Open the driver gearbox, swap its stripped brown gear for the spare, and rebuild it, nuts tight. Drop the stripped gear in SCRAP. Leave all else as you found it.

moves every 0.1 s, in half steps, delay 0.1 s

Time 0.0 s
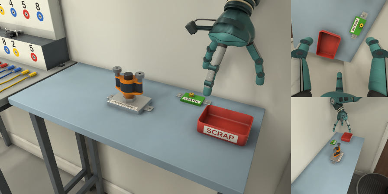C531 R551565386500600499566500575148t500416653i573542653m427542653e522482354

hold
R500494500e500494500
R500484500e500484500
R500474500e500474500
R500474500e500472500
Re500482500
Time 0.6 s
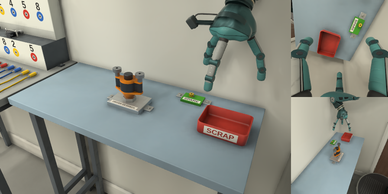C531 R551561386500600499566500575148t500416653i573542653m427542653e522480354

R498496500
hold
R500500500
hold
R500498500500504500500t500502500i498499500m502499500
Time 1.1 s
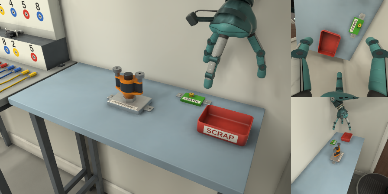C531 R551560386500600499566500575148t500416653i573542653m427542653e522478354

R496496512500526500500t500508500i493496500m507496500
R492492524500556500500t500512500i490494500m510494500
R490490528500582500500t500511500i491495500m510495500
R488492522500596500500t500508500i491495500m509495500
R482494510502596500500t500505500i491495500m509495500
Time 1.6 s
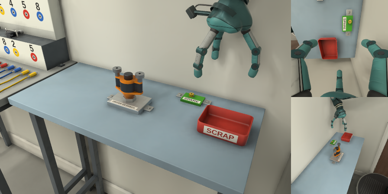C531 R549559391501600499592500539126t500429653i562536653m438536653e524476354

R474492500502590500500t500505500i497498500m503498500
R464490494502590502500t500506500i497498500m503498500
R452488494502594500500t500501500i496497500m504497500
R432484497500594500500t500515501i474485498m526485498
R406476501500588502500t500500499i498499500m502499500
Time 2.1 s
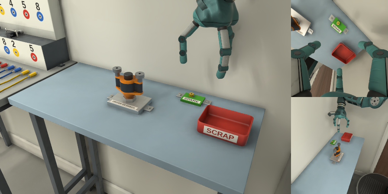C531 R540556391501600500590499457108t500436653i553531653m447531653e512498338

R386468503500574502500t500506500i494497500m505497500
R376464503500554500500t500496499i512507500m488507500
R376464501500534500500
R382466501502518500500
R400470503
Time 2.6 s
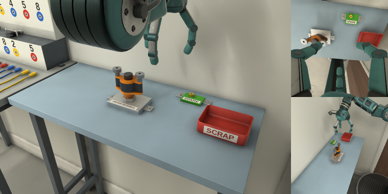C531 R509548392501600500557500418104t500439653i552530653m448530653e490511324

R428478503
R456488502
R482496502
hold
hold
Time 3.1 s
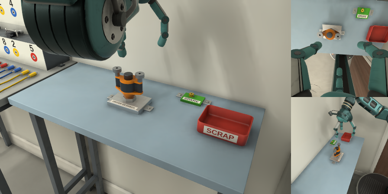C531 R496544392501600500556500417106t500439652i553531653m447531653e483513321

hold
hold
R502498504 B499500500
R506498508 B496500500
R510500512 B492500500
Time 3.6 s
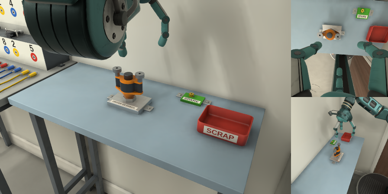C531 R496544393500600500556500417106t500439652i553531653m447531653e483512322

R514500514 B489500500
R516498516500500500500 B487500500
R516498520 B486500500
R518500522 B486500500
R518500522 B486500500
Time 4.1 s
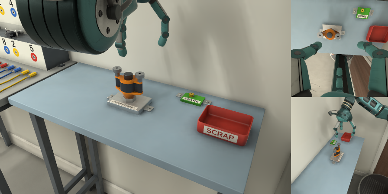C531 R496544393500600500556500417106t500439652i553531653m447531653e482511322

R518500520 B487500500
R514500514 B490500500
R510500510 B493500500
hold
hold
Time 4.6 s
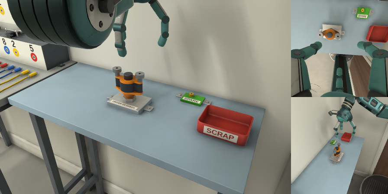C531 R496544392500600500556500417106t500439652i553531653m447531653e481509321

hold
hold
hold
hold
R496504502500504500500t500505500i498499500m502499500
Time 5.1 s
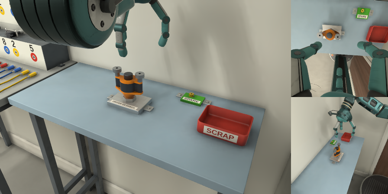C531 R496544393500600500556500417106t500439652i553531653m447531653e481509321

R492508508500506500500t500511500i493496500m507496500
R488514514500510500500t500513500i490494500m510494500
R486516518500514500500t500508500i490494500m510494500
R482522520500518500500i490494500m510494500
R476524524500520500500t500506500i490494500m510494500
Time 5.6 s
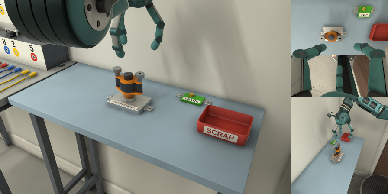C531 R493547396500600500548500413082t500452653i543525653m457525653e479509322

R472530528500524500500t500511500i490494500m511494500
R472532532502526500500t500512500i489494500m511494500
R472532532502528500500t500512500i489494500m511494500
R472532532502526500500t500512500i489494500m511494500
R474528528500524500500t500505499i494496498m507496498
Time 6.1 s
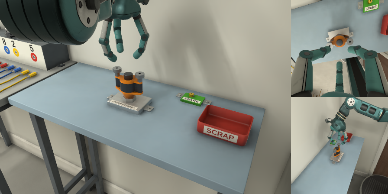C531 R486555403500600500527500404049t500466653i528516653m472516653e476509323

R480526522500520500500t500520492i475486487m525486487
R484522518502516500500t500504500i498499500m502499500
R486518514502514500500t500512496i486492494m514492494
R490514510500510500500t500493504i510506506m490506506
R494510506500506500500t500495503i507504504
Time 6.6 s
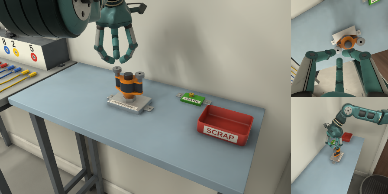C531 R482561409500600500511500401014t500482649i512507648m488507648e473508326

R498506504500504500500
Rt500498501
hold
hold
R502512500494500498500
R502524502486500498500
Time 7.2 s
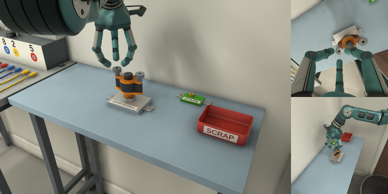C531 R481562410500600500509500400033t500475653i521512653m479512653e473508327

R500528506482500498500
R500526506484500498500
R500516502490500498500
R500506500496500500500
hold
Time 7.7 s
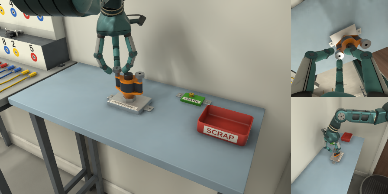C531 R481568410502599487509487401032t500475653i521512652m479512653e473504335

Ri502501500
hold
hold
Rt500506500i497498501m505497500
hold
Rt500506500
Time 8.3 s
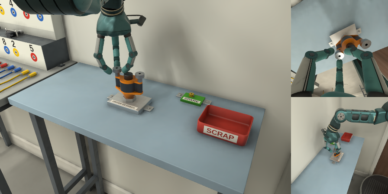C531 R481568410501599487509487401031t500476653i521512652m479512653e473504335

Rt500506500i495497500m505497500
Rt500501500i495497500m505497500
R500500498t500500499i497498499m501500499
Rt500513493i485491491m515491491
Rt500526486i472484479m528484479
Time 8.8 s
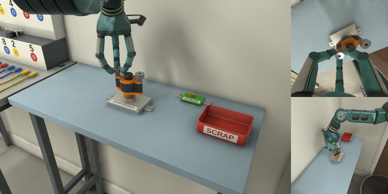C531 R481568410501599487509487401022t500480653i517510654m484509654e473504335

Rt500531482i467481473m534480473
Rt500532480i465480470m536479469
R498498498500492500500i465480471
R498498498500476500500t500530481
R498498498500450500500m537478469
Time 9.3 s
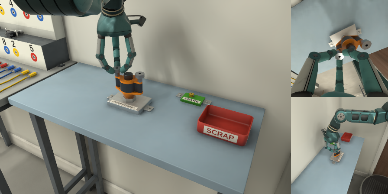C531 R482569410502599487511487401018t500483652i514508652m484509652e473504335

R498500496498416500500
R498498496498394500500
R498498496500384500500
R498498494500384500500
R500498494500384500500
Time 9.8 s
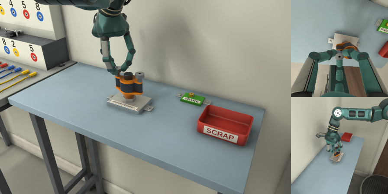C531 R481569410510599492574487435018t500483652i514508652m484509652e476501339

R500498494498384500500
R500498494498384500500
R502498494498384500500
R502498494498384500500
R502498496500384500500
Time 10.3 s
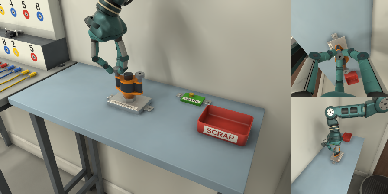C531 R481569410513599505594487531018t500483652i514508652m485509652e479491350

R504498496500384498500
R504498496500384498500
R504498498500386498500
R504498498498386498500
R504498500500384498500
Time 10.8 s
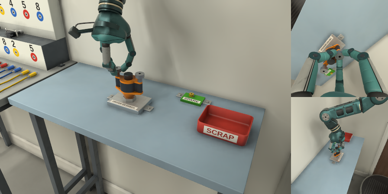C531 R481568410503599513521486597017t500484652i514508652m484509652e476482359

R504498500500384500500
R502498500500386500500
R502498502500386498500i465481472m536478469
R502498502502384498500i466481472m536478469
R502498502502384500500i466481472m536478469
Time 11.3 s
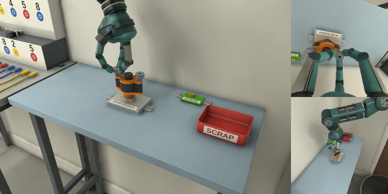C531 R482568410490599508427487567017t500484652i514508652m484509652e471489354

R500498502500386500500i465481472m536477469
R500498502500386500500i465481472m536477469
R498498502502384500500i465481472m536477469
R498498502502386500500t499529482i465481472m536477469
R498498500500386500500t499529482i465481472m536477468
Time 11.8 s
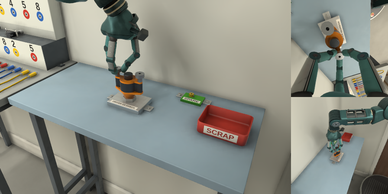C531 R482568410487599496405487471017t500483652i514508652m484509652e469499342

R498498500500390500500t499529482i465481472m536477468
R496498500500398500500t499529482i466482472m536477468
R498498500502426500500t499529482i466482472m536477468
R498498500502464502500t499529482i465482472m537477468
Rt499529482i465482472m536477468
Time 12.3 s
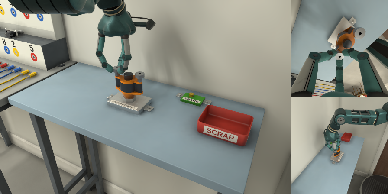C531 R482568410496599488464487408017t500484652i514508652m484509652e471504335

Rt499529482i465482472m536477468
Rt499529482i465482472m536477468
R498498498t500516492i480490488m521487487
R498498498498502500500t500499500i499500500m501500500
R498498498498514500500i501500500m499500500
R498496498500532500500t500499500i501501500m499501500
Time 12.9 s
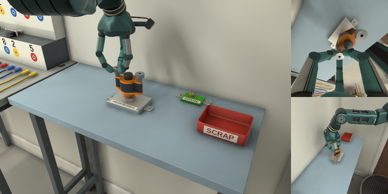C531 R482568410496599488468487406019t500482652i515509652m484509653e472504335

R500494498500560500500t500499499i501500499m499501499
R500492496498592500500t500498499i501501499m498501499
R500492496498612500500t500495500i504502500m496502500
R500496498500620500500t500495500
R500500500500620500500t500496500
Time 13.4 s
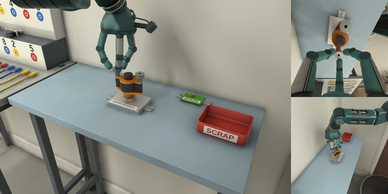C531 R481567410489599492419487443027t500477652i518510652m481511652e470502338

R500498500500622500500t500499500i502501500
R500498500498622500500
R500500500498620500500
R500500500500620500500
R500498498500622500500
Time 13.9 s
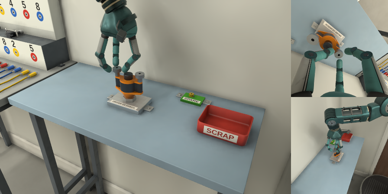C531 R481567410488599506412487546033t500474652i521512652m479512652e470492350

R500498498500622500500
R500498500500620500500
R500500500500620502500
R500500502500622502500
R500500500498622502500
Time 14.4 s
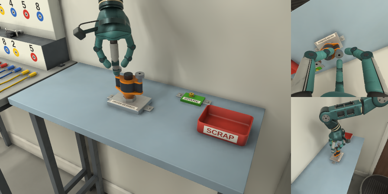C531 R481566410500599514501486599033t500475652i522512652m479512652e474484358

R500498500498620502500
R500500500500620500500
R500500502500622500500
R500500500500620502500
R502500502500620502500
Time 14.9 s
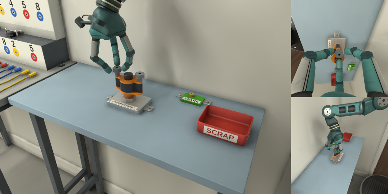C531 R481566410512599506589486544033t500475652i522512652m479512652e478490352

R500500500500622500500
R500500500500620500500
R500502500500620500500
R502502500500620500500
R500504500502612500500
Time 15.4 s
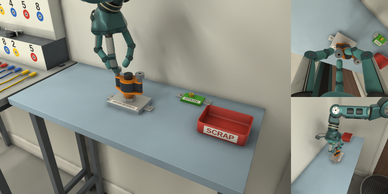C531 R482566410511599492580486442033t500475652i522512652m479512652e477500340

R500508500502600500500
R500508500500578500500
R500506500500552500500
R500504500500528500500
R500502498500512500500
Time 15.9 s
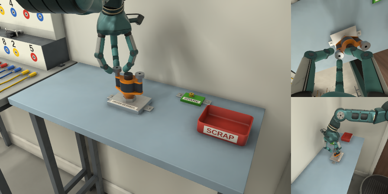C531 R481568410502599487514487402033t500475652i522512652m479512652e474503335

hold
hold
R500500500
Rt500504500i497498500m504498500
hold
R498500500t500504500i496498500m504497500
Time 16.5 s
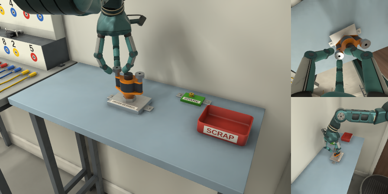C531 R481568410501599487509487401032t500475652i521512652m479512653e473504335

R498500500500498500500t500504500i496498500m504497500
R500500500500496500500t500504500m505497500
R500500500500494500500t500504500i496498500m500500499
R500500500500480500500t500503499i496498498m505497497
R500500500500462500500t500508496i488493494m513492493
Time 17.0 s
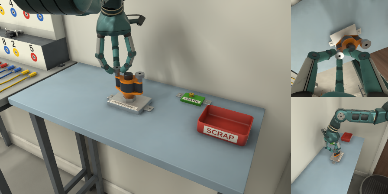C531 R481568410502599487512487402022t500481653i517510653m483510653e473503335

R500500498500434500500t500511495i486492492m516491492
R500500498500404500500t500510495
R500500500500386500500m513492493
R498500500500380500500t500512494i485492492m515491492
R498498498500378500500t500514493i483490490m517490490
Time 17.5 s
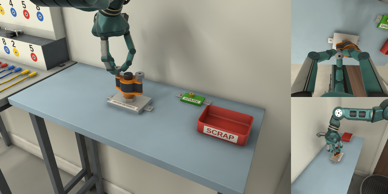C531 R481568410510599491570487430019t500481652i516509652m485509652e476501338

R498498498500378500500t500515493i482489489m519489489
R500498498500378500500
R500498498500378500500
R498498498500378500500
R498498498500378500500
